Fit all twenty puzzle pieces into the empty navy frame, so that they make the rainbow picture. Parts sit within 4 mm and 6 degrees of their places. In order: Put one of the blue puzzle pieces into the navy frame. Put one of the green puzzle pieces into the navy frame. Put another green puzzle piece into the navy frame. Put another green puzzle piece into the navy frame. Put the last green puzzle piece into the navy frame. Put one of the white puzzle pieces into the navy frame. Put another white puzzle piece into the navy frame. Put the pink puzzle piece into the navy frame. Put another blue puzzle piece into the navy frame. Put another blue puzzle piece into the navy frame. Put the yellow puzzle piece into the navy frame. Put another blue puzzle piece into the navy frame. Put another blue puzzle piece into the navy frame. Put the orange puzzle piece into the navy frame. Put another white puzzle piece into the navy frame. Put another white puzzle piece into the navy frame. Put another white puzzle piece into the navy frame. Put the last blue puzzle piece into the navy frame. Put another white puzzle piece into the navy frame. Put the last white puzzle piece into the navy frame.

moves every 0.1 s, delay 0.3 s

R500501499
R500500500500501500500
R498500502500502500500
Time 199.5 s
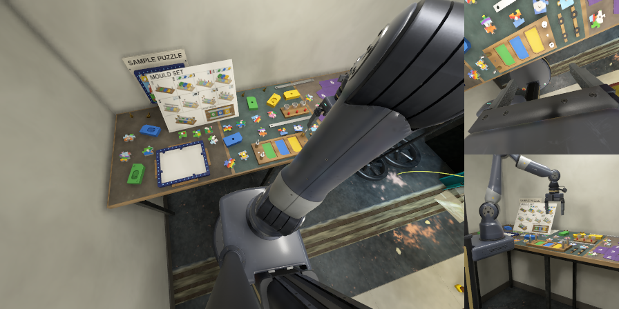C562 R593624348500600501599500514110e550525282

R494503509500507500500
R490507519500514500460
R485518529500520500460
R480531537500526500460
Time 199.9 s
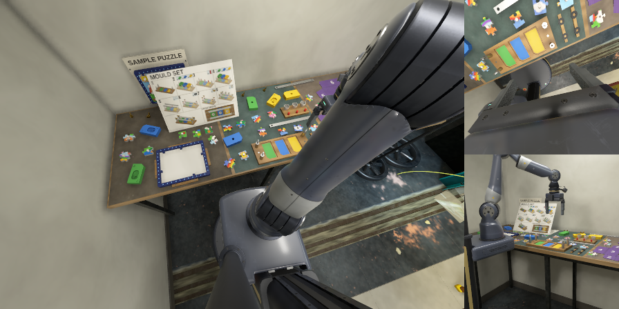C562 R592624349500600501599500511110e550526282

R478541541501529500460
R477547543501529499460
R479549538500526500460
R483550531501522500460
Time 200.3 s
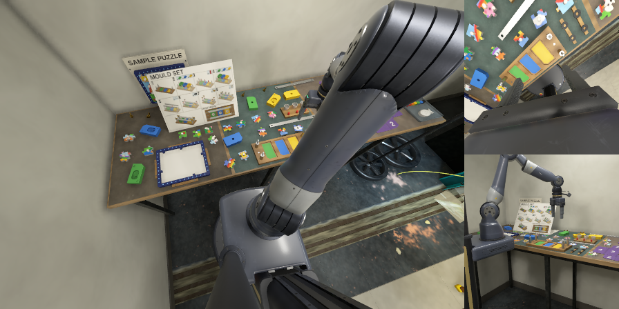C562 R585634363500600500597500478079e552529292

R489547520501515500500
R494543511501508500500
R498533504
R500519500501501500500
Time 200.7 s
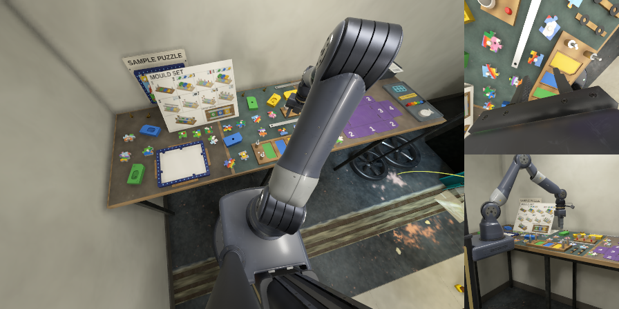C562 R577655379501600500583499444043e554539312

R500509498
hold
hold
hold
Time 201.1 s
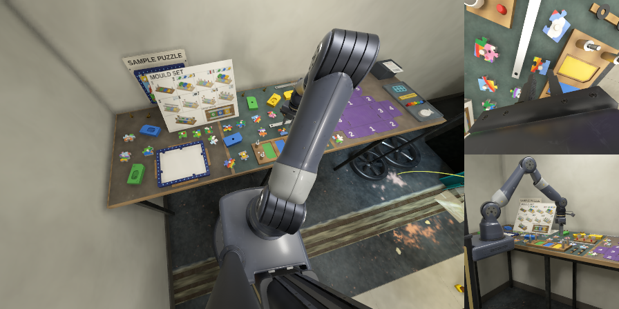C562 R576667381500600500580500440026e556547321

hold
hold
hold
R500500498
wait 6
R500504499
R499508500
R498514500
R497519500
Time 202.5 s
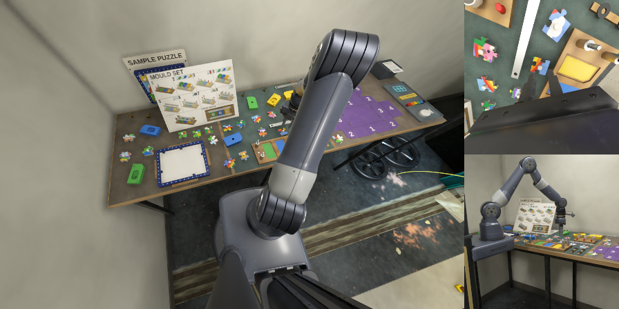C562 R576667381500600500580500440026e556547321

R498522499
R500522499
R500517499
R500510499
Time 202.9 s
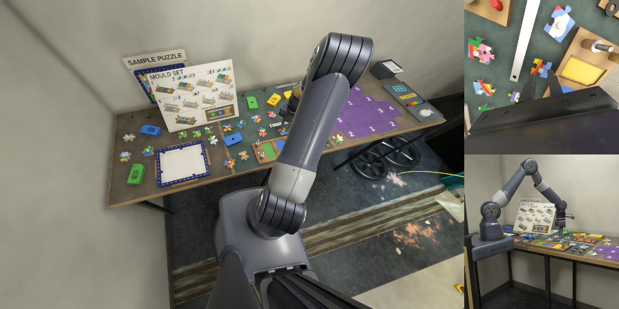C562 R575673381500600500580500440026e557550324

hold
hold
R500500499500500500480
hold
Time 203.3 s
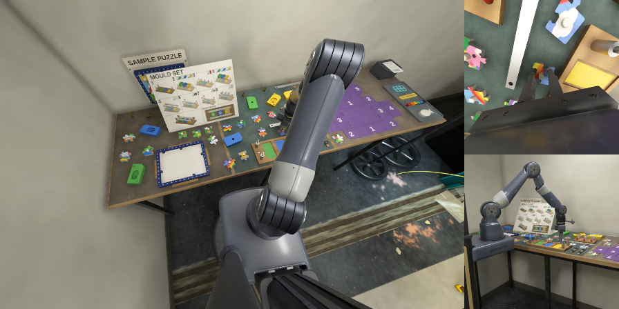C562 R575680381500600500580500440026e558554328

hold
hold
hold
hold
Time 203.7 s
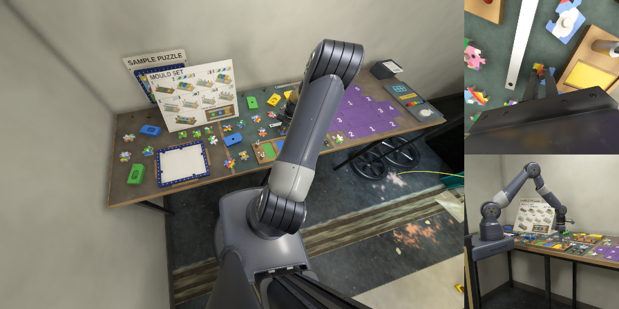C562 R575680381500600500580500440011e558554328

R500496498
R500490498
R498480498500498500500
R494471497500496501500
R485465495500490501500
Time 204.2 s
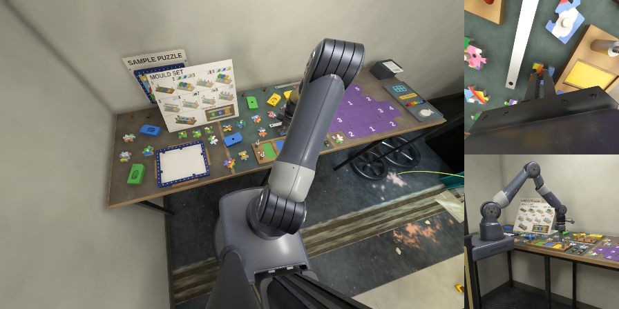C562 R575679381500600500580500440010e558553327

R474465493500482500500
R462466491500474500500
R453468488500469500500
R450477487499466500500
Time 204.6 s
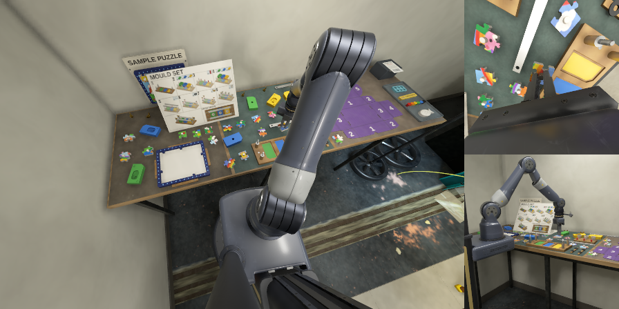C562 R570666380500600500586500450010e554546321

R449486487499465501500
R449495487499465501500
R448499487500464501500
R449501488500465501500
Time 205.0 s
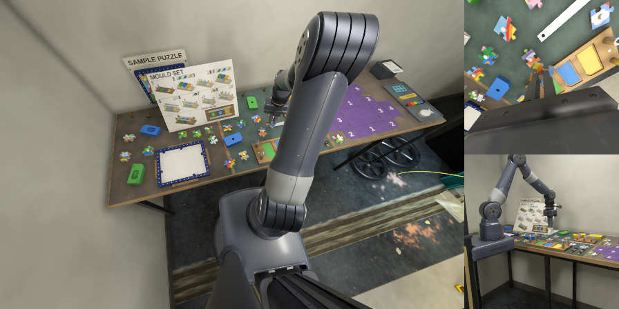C562 R549654376501600500600499496010e543537311

R448501488500465501500
R449500488500465500500
R449500487500465500500
R448501487500465501500
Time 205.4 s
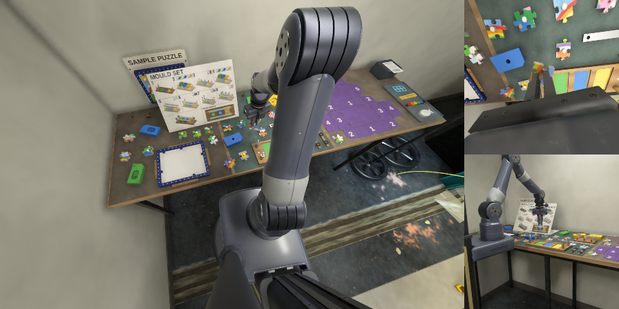C562 R526653371500600500588500548010e533534307

R449501488499465501500
R449500488499465501500
R449500488500465501500
R449500488500465501500
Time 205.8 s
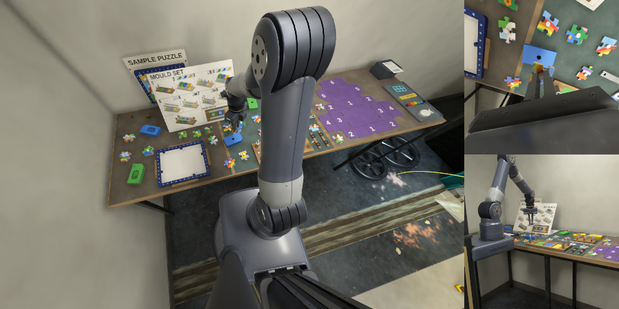C562 R503653366500600500550500586010e524533304

R450501488500466500500
R450501488500465501500
R449500488500465501500
R450503488500466501500
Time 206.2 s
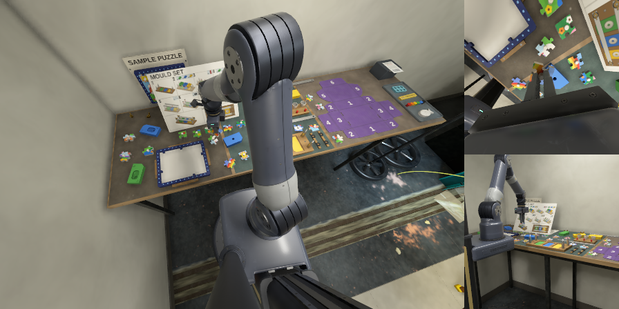C562 R480653361500600500499500600010e514535303

R453508489500468500500
R461518491500473500500
R470528492500479501500
R482532495500487501500
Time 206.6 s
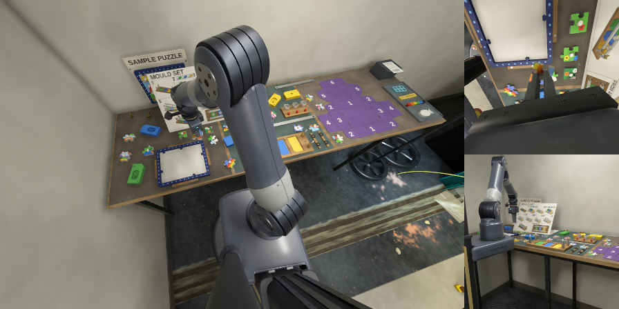C562 R458654356500600500448500585010e502539303

R492531497500493501500
R498522498
R501511499
R502504499
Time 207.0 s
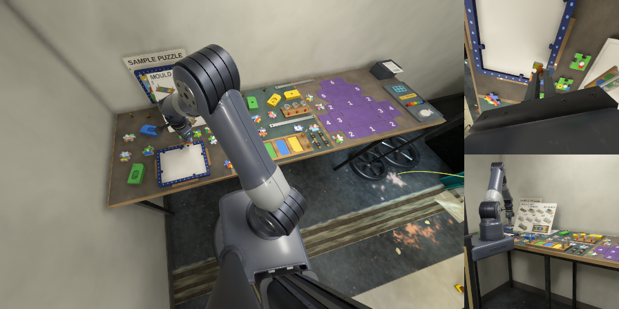C562 R446666353500600500426500568010e492547306

hold
hold
R501500499
hold
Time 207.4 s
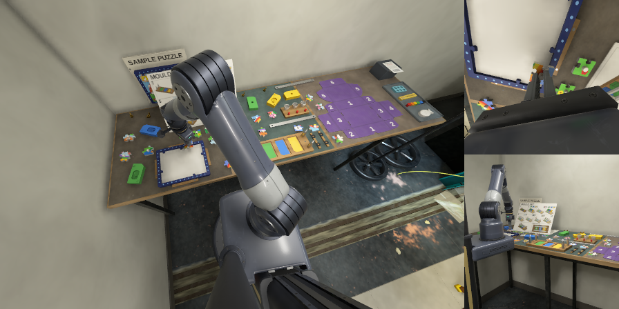C562 R445670353500600500426500567010e489550308

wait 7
R502500499
hold
hold
hold
hold
hold
hold
R499500497
R498500495
R498502494
R498505494
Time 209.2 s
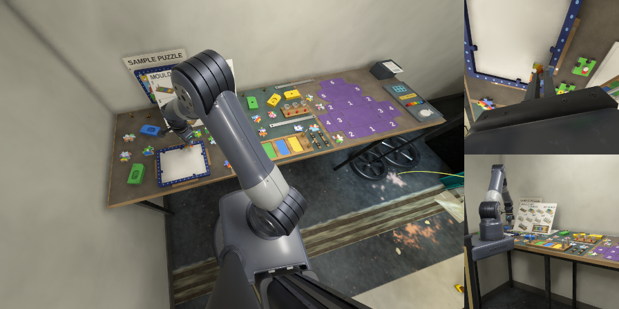C562 R446670353500600500426500567010e489550308

R499510496
R501513498
R502512499
R501510499
